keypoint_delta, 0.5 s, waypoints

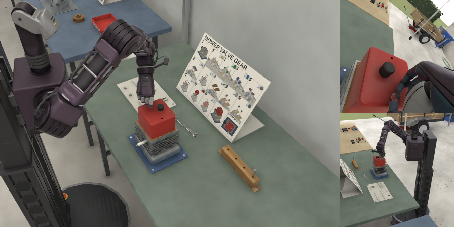R -67 870 933, 1 100 0, 4 0 -100, 9, tips 14 23 91, 15 51 92, 6 38 53, -8 35 47, -18 35 43. Base. Camera 1080, 1 70 71, 100 -1 0

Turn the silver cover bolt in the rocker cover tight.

R501500499488501489513500507t500502500i500502500m500499509r500499506l500498505
